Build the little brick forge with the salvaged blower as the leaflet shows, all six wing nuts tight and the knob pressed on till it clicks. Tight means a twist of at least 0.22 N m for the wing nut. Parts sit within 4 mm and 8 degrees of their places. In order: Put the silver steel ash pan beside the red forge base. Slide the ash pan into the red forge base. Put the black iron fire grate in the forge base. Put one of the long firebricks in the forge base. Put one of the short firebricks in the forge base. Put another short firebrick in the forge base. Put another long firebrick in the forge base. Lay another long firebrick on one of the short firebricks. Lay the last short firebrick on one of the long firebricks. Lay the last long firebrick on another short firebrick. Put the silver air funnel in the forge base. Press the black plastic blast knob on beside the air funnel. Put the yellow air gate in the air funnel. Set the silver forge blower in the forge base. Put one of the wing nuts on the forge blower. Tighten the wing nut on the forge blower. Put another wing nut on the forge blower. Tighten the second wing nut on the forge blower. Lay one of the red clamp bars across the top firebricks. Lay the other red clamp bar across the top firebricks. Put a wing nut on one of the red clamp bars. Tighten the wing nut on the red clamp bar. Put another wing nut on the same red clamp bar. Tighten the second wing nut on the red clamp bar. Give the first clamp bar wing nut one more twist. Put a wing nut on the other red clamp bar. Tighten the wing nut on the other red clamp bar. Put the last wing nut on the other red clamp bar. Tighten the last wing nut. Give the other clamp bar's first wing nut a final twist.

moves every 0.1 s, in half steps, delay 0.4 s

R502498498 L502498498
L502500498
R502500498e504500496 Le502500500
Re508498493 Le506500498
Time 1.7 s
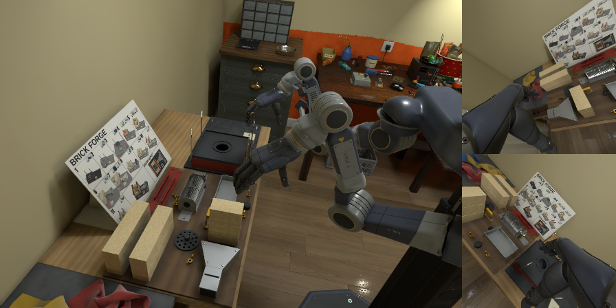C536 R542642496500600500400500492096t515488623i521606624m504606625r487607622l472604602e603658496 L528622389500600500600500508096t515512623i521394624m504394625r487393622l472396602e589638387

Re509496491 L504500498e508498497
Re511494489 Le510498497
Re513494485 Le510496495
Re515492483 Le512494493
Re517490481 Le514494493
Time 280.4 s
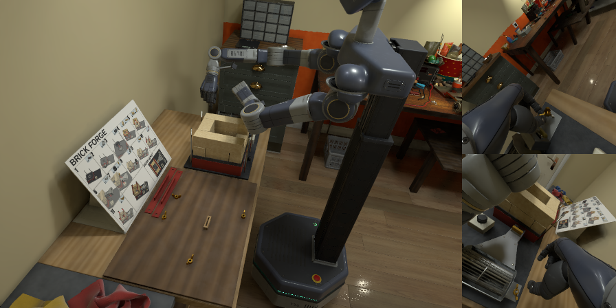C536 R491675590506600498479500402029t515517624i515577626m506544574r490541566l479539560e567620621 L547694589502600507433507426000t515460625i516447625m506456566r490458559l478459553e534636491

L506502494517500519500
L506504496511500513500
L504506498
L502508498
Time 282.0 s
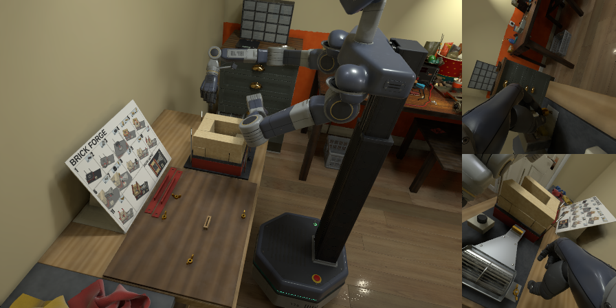C536 R491675590506600499479500402029t515517624i515577626m506544574r490541566l479539560e567620621 L547698588475592530432506427000t515460624i516446626m506456566r490458559l478459553e533641480

L506486496
L506472496
L502476496i501506498
Lt501494499i501505499m500500501r500500501l501500501
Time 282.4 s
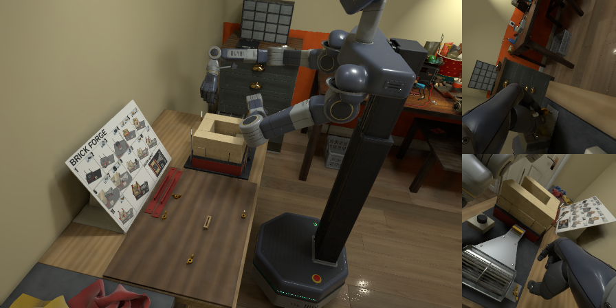C536 R491675590506600498479500402029t515517624i515577626m506544574r490541566l479539560e567620621 L547698588475592530432506427000t515460624i516446626m506456566r490458559l478459553e533641480

hold
hold
L502502496509500511500m500500501r500500501
L506504494518500523500e499504478
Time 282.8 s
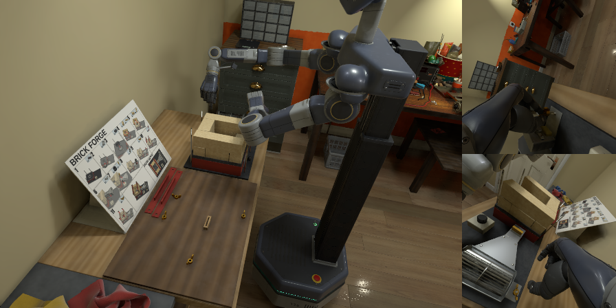C536 R492675590506600499479500402029t515517624i515577626m506544574r490541566l479539560e567620621 L548695588475592530432505427000t515460625i516446626m506456566r490458559l478459553e532640479

L506504494513500517500
L504506496
L504508498
L502508498
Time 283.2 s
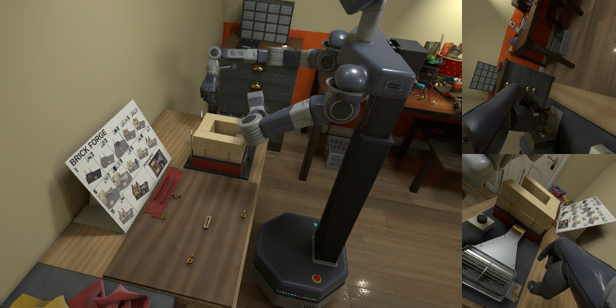C536 R491675590506600498479500402029t515517624i515577626m506544574r490541566l479539560e567620621 L548695588472591532432505427000t515460625i516446626m506456567r490458560l479459554e532640478

L502508498
L502506498
L502506498
L502508498
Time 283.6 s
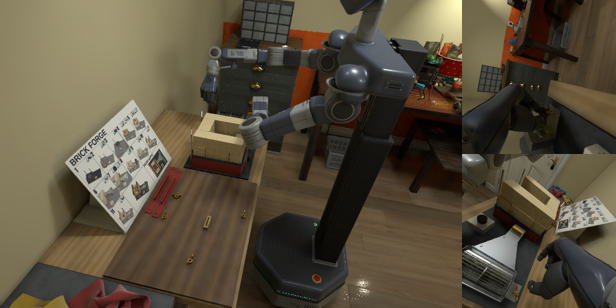C536 R491675590506600499479500402029t515517624i515577626m506544574r490541566l479539560e567620621 L548696588466586537431504427000t515460625i516446626m506456568r490458560l479459554e532641476

L504510498
L504510496
Lt503493498i501506498
Li501507498
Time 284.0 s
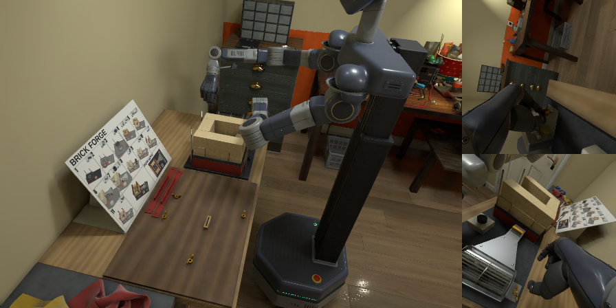C536 R491675590506600499479500402029t515517624i515577626m506544574r490541566l479539560e567620621 L548697588465586537431504427000t515460625i516446626m506456568r490458560l479459554e532642476

L506504496i501507497m500500499r500500499
hold
Lt503494498i501505498
Lt501498499i500502500
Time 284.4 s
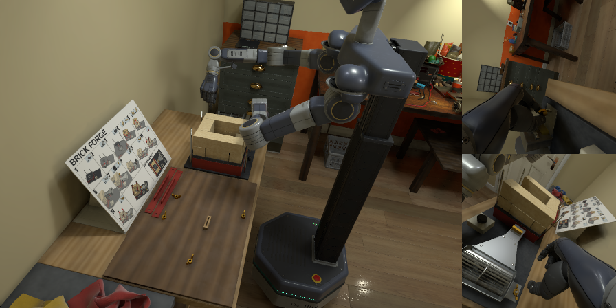C536 R491675590506600498479500402029t515517624i515577626m506544574r490541566l479539560e567620621 L547698588465586537431504427000t514460625i516446626m506456568r490458560l479459554e533642476

Lt500501500i500499501m500500501r500500501
Lt500502500i500498500
Lt501503500i500497500
Lt501503500i499496500
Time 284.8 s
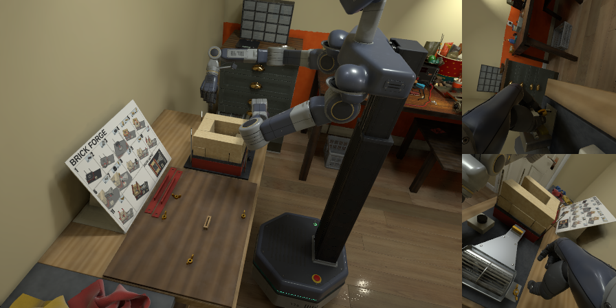C536 R491675590506600499479500402029t515517624i515577626m506544574r490541566l479539560e567620621 L547699588465586537431504427000t514460625i516446626m506456567r490458560l479459554e533642476

Lt502510499i499486498m500500503r500500502l500500502
Lt502519498i498473497m500500504r500502503l500502503
Lt501519499i499475498m500500505r500502503
Lt500511499i500488499m500500502r500501503l500501503
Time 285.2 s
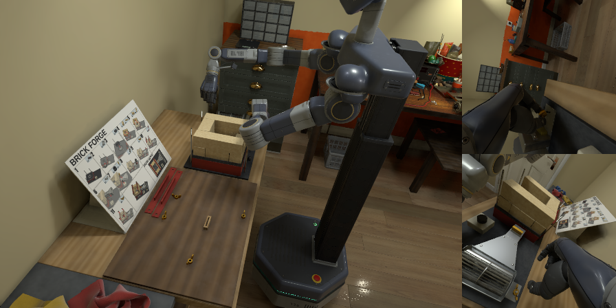C536 R491675590506600499479500402029t515517624i515577626m506544574r490541566l479539560e567620621 L548699588466586537431504427000t513464625i516445626m506456568r490458560l479459554e533643476

Lt500503500i501500500m500500502
Li500504500
Lr500500501l500500501
Lm500500501
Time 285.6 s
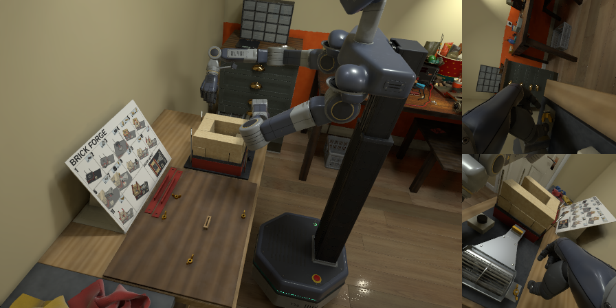C536 R491675590506600499479500402029t515517624i515577626m506544574r490541566l479539560e567620621 L548699588466586537431504427026t515480624i515423625m506456572r491460563l479461557e533643476

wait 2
L502486498
L502474498
L502480498
hold
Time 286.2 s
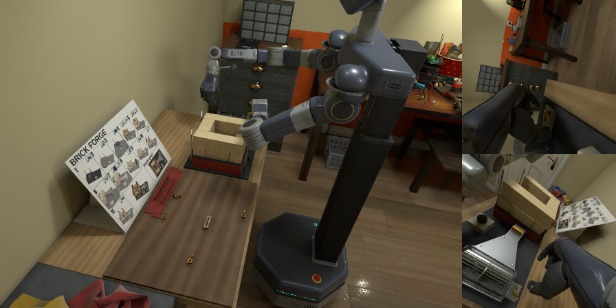C536 R491675590506600499479500402029t515517624i515577626m506544574r490541566l479539560e567620621 L548699588466586537431504427029t515484624i515423625m506456574r491460566l479461559e533643476

hold
hold
hold
hold
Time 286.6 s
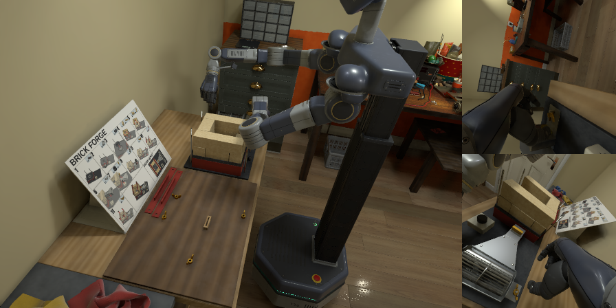C536 R491675590506600499479500402029t515517624i515577626m506544574r490541566l479539560e567620621 L548696588466586537431504427029t515484624i515423625m506456574r491460566l479461559e532641476

L504500498
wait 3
L500500496492510497500t500492500i500508500
L498500496485520491500t500489500i500511500
L498498500483522489500t500489500i501511500
L500498500483524489500t500496499i501504499
L500498498481524491500t502482495i503518495m500500497r499499498l500499498
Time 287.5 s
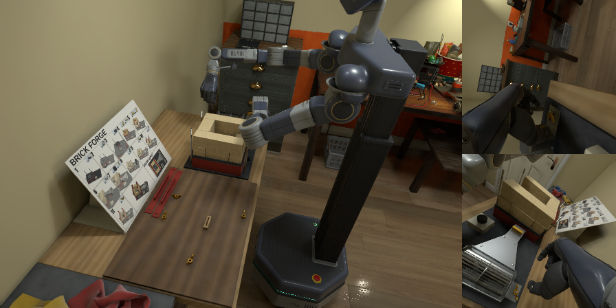C536 R491675590506600499479500402029t515517624i515577626m506544574r490541566l479539560e567620621 L548696588466586537431504427029t515484624i515423625m506456574r491460566l479461559e532642476

L500498498483522491500t500499500i500501500m500500501r499500500l501500500
L500504498487516491500t501487496i501513496m500500499r500500499l500500499
L500510498492510495500t499507503i498493503m500500502r500500502l500500501
L500508498496506498500t500493498i501507498m500500499r500500499l500500499
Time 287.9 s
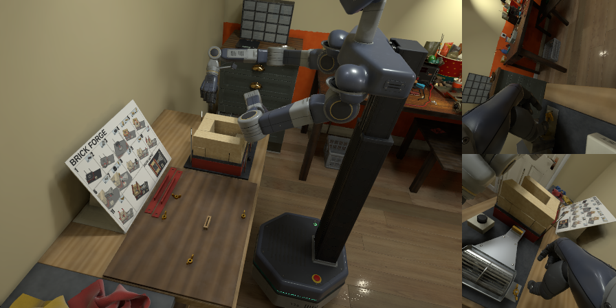C536 R491675590506600499479500402029t515517624i515577626m506544574r490541566l479539560e567620621 L548696587478593531420501439012t515473624i516434625m506456574r491460566l479461559e531637482

L502502498498502500500t499507503i499492503m500500501r500500501l500500501
Lt499505501
Lt499507502
Lt500506501i499495501
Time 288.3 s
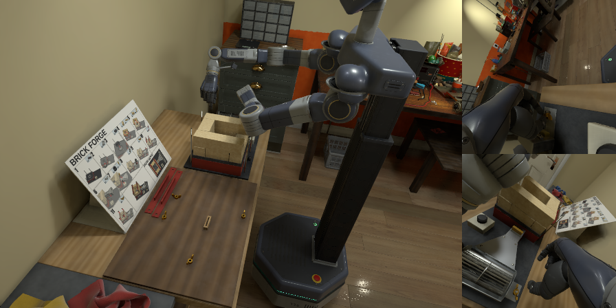C536 R491675590506600499479500402029t515517624i515577626m506544574r490541566l479539560e567620621 L548698587487596523413500450000t516463622i516444622m506457573r490460565l478461559e533636489

hold
hold
hold
hold
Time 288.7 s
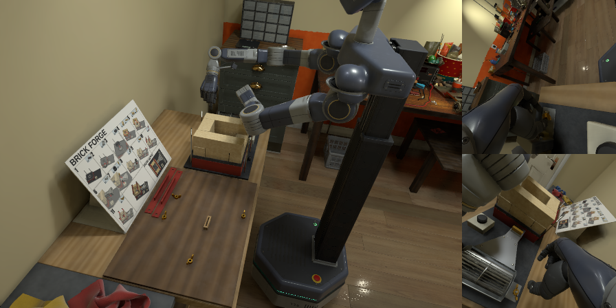C536 R491675590506600499479500402029t515517624i515577626m506544574r490541566l479539560e567620621 L548698587487597523413500451008t515469624i516437625m506456574r490460566l478461559e533636490

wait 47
L502508498
L502516498
L502512496
hold
L502498498
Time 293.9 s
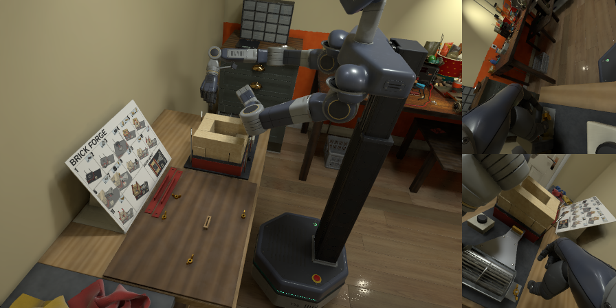C536 R491675590506600499479500402029t515517624i515577626m506544574r490541566l479539560e567620621 L548698587487597523413500451013t515473625i515434626m506456575r490460566l478461560e533636490

hold
Lt500494500i500505500
Lt500493500i501506500
Li501507500
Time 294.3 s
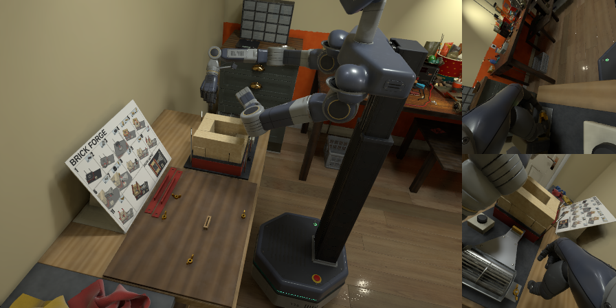C536 R491675590506600499479500402029t515517624i515577626m506544574r490541566l479539560e567620621 L548700587487597523413500451013t515473625i515434626m506456575r490460566l478461560e534637490

Lt500494500i501507500
Lt500495500i501507500
Lt500495500
Lt501496499i501506498m500500499
Lt501494498i501508497m500500497r500500497l501500498
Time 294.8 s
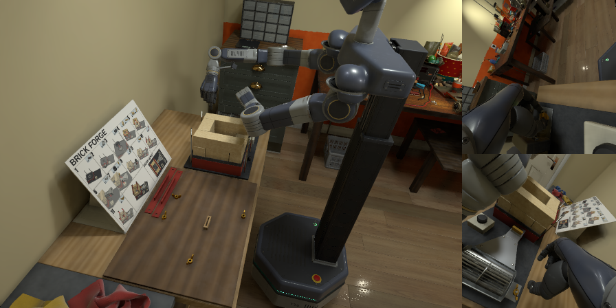C536 R491675590506600499479500402029t515517624i515577626m506544574r490541566l479539560e567620621 L548700587487597523413500451003t515467625i516440626m506456574r490460566l478461560e534637490

Lt501494497
Lm500500497r500500497l501500497
Lt501493498i501508498m500500497r500500497
Lm500500497r500500497l500500498
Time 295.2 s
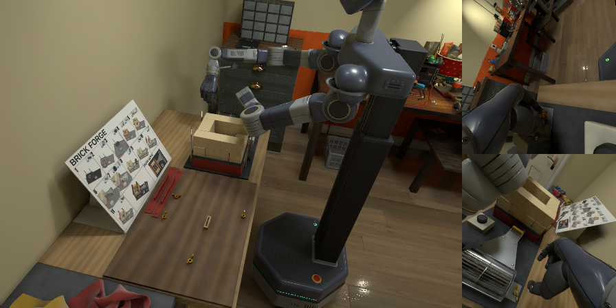C536 R491675590506600498479500402029t515517624i515577626m506544574r490541566l479539560e567620621 L548700587487597523413500451000t515464625i516443626m506456574r490460566l478461559e534637490

hold
L502498496m500500497r500499498l500499498
L502488496e494490500
L502478496e492484501
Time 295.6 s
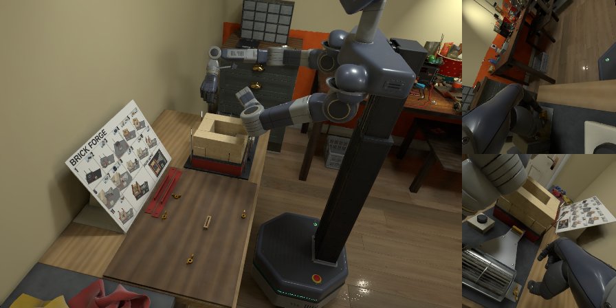C536 R491675590506600498479500402029t515517624i515577626m506544574r490541566l479539560e567620621 L548700587487597523413500451000t515464624i516443626m506456570r490460562l479461556e534637490

L504472496
L502474496t501495499r500499499
L500484498i501506498r500499500
Lt501495499m500500501
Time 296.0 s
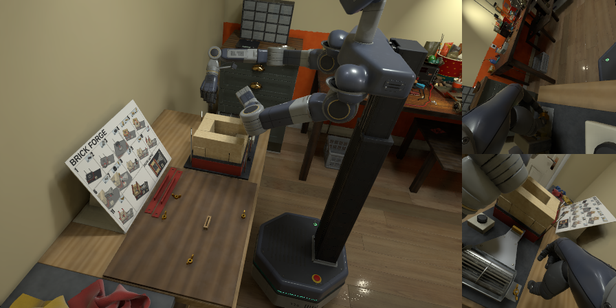C536 R491675590506600498479500402029t515517624i515577626m506544574r490541566l479539560e567620621 L548699587487597523413500451000t515463624i516444626m506456567r490459560l479460554e533637490

Li501505498
L502498498l500500501
L502492498
L502464498
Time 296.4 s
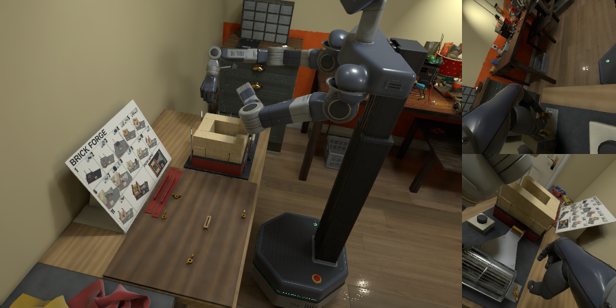C536 R491675590506600499479500402029t515517624i515577626m506544574r490541566l479539560e567620621 L548695587487597523413500451000t515464625i516445626m506456567r490458559l479460554e532634490

L502432498
L502408496e480456495
L499398490500498500500e478450493
L492398476500494498500e477452480
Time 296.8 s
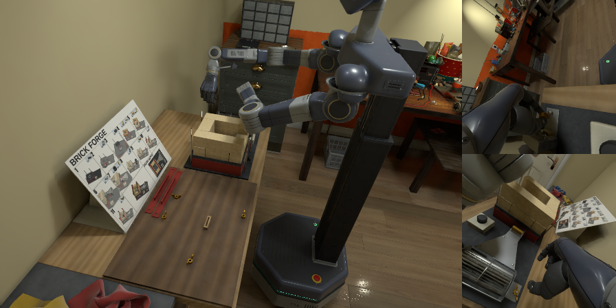C536 R491675590506600498479500402029t515517624i515577626m506544574r490541566l479539560e567620621 L548694587487597522413500451000t515464625i516445626m506456568r490458560l478460555e532634490

L487406459498490496500e475454462
L478426435498484496500e476466437
L472448418498480494500e482486415
L468470406498478494500e489496402
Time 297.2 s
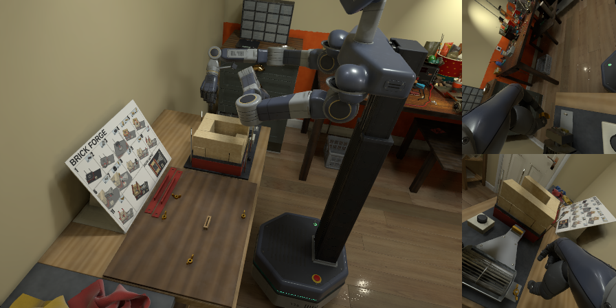C536 R491675590506600498479500402029t515517624i515577626m506544574r490541566l479539560e567620621 L547673586487596523413500450000t515464625i516445626m506456568r490458560l478460555e528625488

L465488400496476494500e497502396
L465498398496474494500t501493498e507508395
L465498400496474494500i501506498l501500499e515506397
L463498400496476494500m500500499e523506400
